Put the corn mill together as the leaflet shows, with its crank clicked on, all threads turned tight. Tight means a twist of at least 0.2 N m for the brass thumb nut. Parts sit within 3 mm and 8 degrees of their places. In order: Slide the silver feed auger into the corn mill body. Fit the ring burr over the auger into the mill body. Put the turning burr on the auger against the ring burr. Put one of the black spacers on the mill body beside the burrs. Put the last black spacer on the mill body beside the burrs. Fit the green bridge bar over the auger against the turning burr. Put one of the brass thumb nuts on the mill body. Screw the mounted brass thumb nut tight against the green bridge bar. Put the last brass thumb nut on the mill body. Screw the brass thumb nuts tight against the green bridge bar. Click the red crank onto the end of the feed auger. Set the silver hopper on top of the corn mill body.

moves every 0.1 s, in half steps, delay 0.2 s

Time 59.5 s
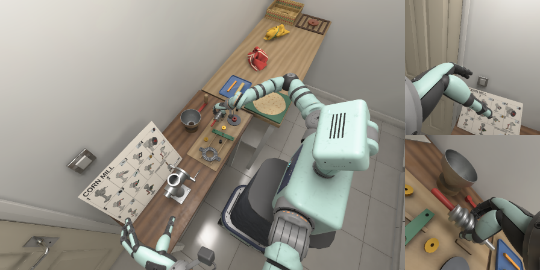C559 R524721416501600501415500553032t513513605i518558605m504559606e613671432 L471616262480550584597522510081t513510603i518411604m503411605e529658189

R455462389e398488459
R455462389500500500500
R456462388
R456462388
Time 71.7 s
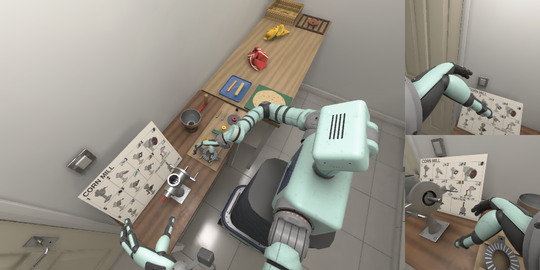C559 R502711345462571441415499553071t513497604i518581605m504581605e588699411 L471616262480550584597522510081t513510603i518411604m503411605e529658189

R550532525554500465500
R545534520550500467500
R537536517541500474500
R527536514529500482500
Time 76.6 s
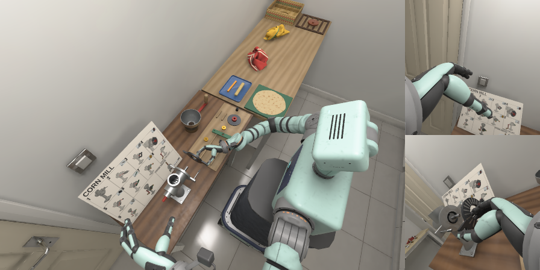C559 R500703336447509416415500553040t517510605i517563605m503562605e603720399 L471616262480550584597522510081t513510603i518411604m503411605e529658189

R492494484t500551476m501481492
hold
R504496498
hold
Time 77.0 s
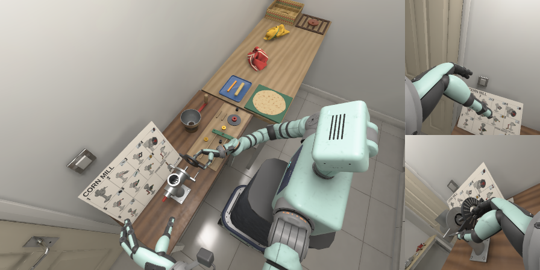C559 R497702331446500416416500554040t515510605i517563605m504562605e601725390 L471616262480550584597522510081t513510603i518411604m503411605e529658189

hold
R502496499
R501494497502500499500
R502494495
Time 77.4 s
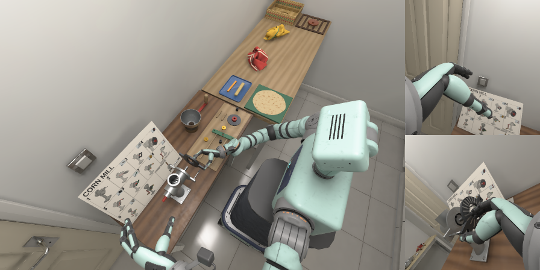C559 R497702331446500416416500554040t510510604i518562605m505563606e601725389 L471616262480550584597522510081t513510603i518411604m503411605e529658189

R501494493501500497500t509551477
R499494494
R499494494
R499494494
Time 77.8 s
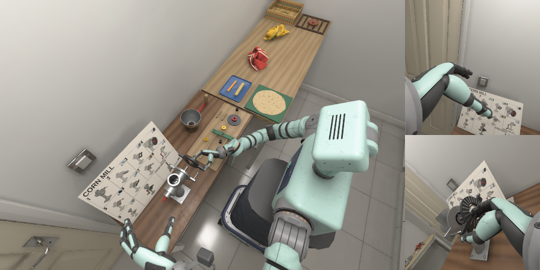C559 R496702330446502416416502554040t509510604i518562605m505563606e600725389 L471616262480550584597522510081t513510603i518411604m503411605e529658189

R500496496t509551476m499480492
R500496496
R500496496
R500496496
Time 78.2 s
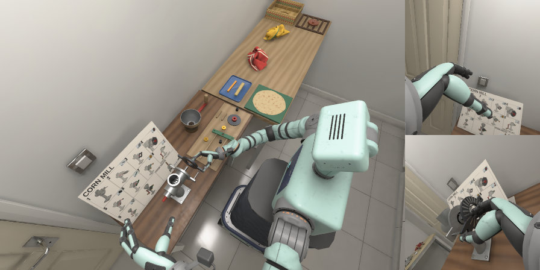C559 R495702328446502416416502554040t511509604i518562605m505563605e599725388 L471616262480550584597522510081t513510603i518411604m503411605e529658189

hold
hold
hold
R500496496500500500500t503529493i499482495m499490497
R497496490t499500500i500499500m500499500
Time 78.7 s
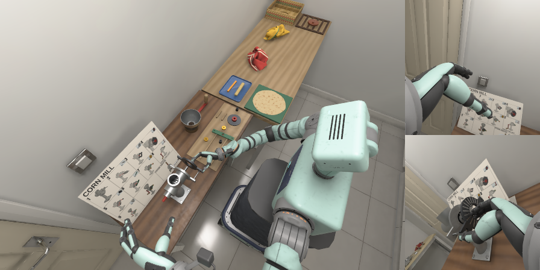C559 R495702328446502416416502554040t513509604i518562605m504563605e598725387 L471616262480550584597522510081t513510603i518411604m503411605e529658189

R497496488t500499500i500501500m500501500
R497498490t500499500i501502500m501502500
Rt501500500i500502500m500502500
R502496499t501499500i500502500m500503500
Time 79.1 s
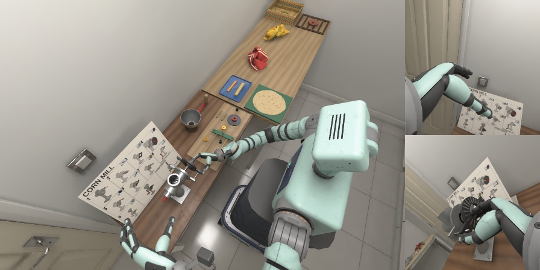C559 R494702326446502416416502554045t512506604i517564605m504564605e597725385 L471616262480550584597522510081t513510603i518411604m503411605e529658189

Rt501495499i500508500m500508500
R504496503i500513500m499510500
R508498507t500498500i500510500m499507500
R510498515t500501501i500502500m499502500
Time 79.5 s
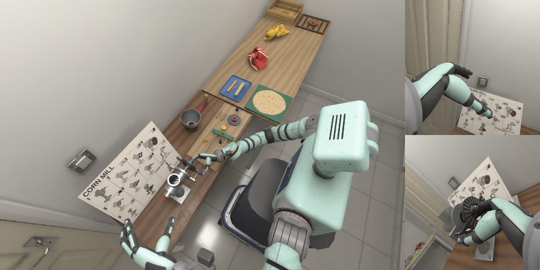C559 R493702325446502416416502554053t513504604i518569605m504570606e597725385 L471616262480550584597522510081t513510603i518411604m503411605e529658189

R509498527t500503501i500497500e506490530
R503498534e504484536
R485496534499498503500t500502500e493482526
R467496529500498504500e478480515
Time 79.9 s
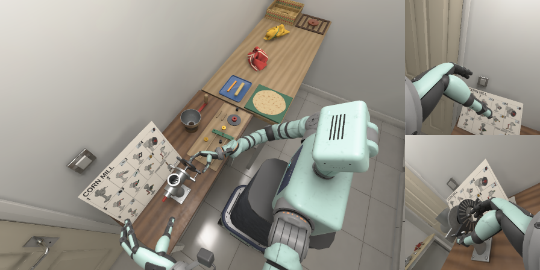C559 R495702329446502416416502554058t513504605i518574605m503574606e598724388 L471616262480550584597522510081t513510603i518411604m503411605e529658189

R460500515500500504500e470484503
R464498500e470488493
R473498486e473494482
R482496477e477500476
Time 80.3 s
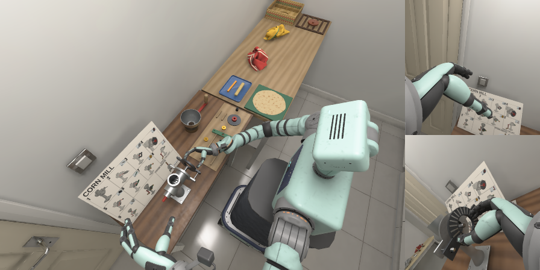C559 R487702334447500415415500553056t513505605i518573605m503574606e594720392 L471616262480550584597522510081t513510603i518411604m503411605e529658189

R486496476e481502474
R489496477
R489496478
R490498480
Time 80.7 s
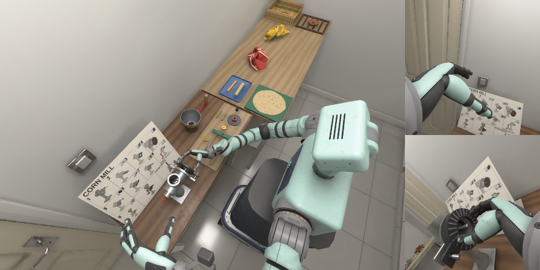C559 R483702330447500415415500553056t513505605i518573605m503573605e589720388 L471616262480550584597522510081t513510603i518411604m503411605e529658189

R492498484
R497496490
R500496496
R500496496501498502500
